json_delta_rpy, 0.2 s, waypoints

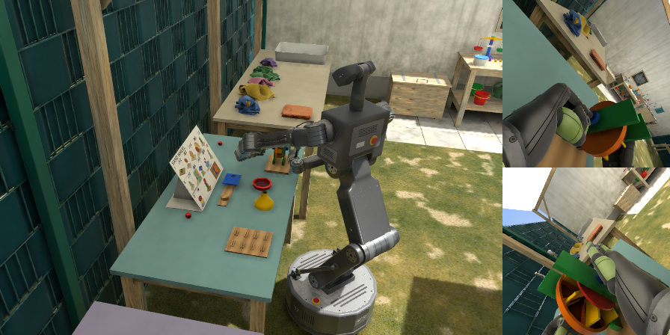R 509 41 125, 95 29 4, 30 -95 -3, 30, tips 55 104 74, 27 143 97, 4 153 102, -18 144 98, -40 123 85. L 533 94 113, -36 -93 -11, -92 33 24, 0, tips 21 -44 80, 17 -48 125, 6 -44 75, -10 -40 67, -22 -38 60. Base. Camera -1195 1392 1282, 71 -48 -52, -55 -84 2

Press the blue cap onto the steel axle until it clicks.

{"right": {"position": {"x": 10.1, "y": 7.6, "z": 0.0}, "rotation": {"roll": -0.1, "pitch": 0.1, "yaw": -0.1}, "thumb": {"thumb_x": 0.1, "thumb_y": -0.1, "thumb_z": 0.0}, "index": {"index_x": 0.0, "index_y": -0.6, "index_z": 0.5}, "middle": {"middle_x": 0.1, "middle_y": -0.1, "middle_z": 0.6}, "ring": {"ring_x": -0.1, "ring_y": 0.0, "ring_z": 0.0}, "little": {"little_x": -0.1, "little_y": -0.3, "little_z": 0.2}}, "left": {"position": {"x": -0.7, "y": -1.1, "z": 0.7}, "rotation": {"roll": 0.3, "pitch": -0.4, "yaw": 0.6}, "thumb": {"thumb_x": 0.1, "thumb_y": 0.1, "thumb_z": 0.2}, "index": {"index_x": -0.1, "index_y": 0.1, "index_z": 0.3}, "middle": {"middle_x": -0.3, "middle_y": 0.2, "middle_z": 0.7}, "ring": {"ring_x": -0.1, "ring_y": 0.0, "ring_z": 0.1}, "little": {"little_x": -0.3, "little_y": 0.0, "little_z": 0.7}}, "base": {"forward": 0.1, "left": 0.0, "turn_left": 0.0}}
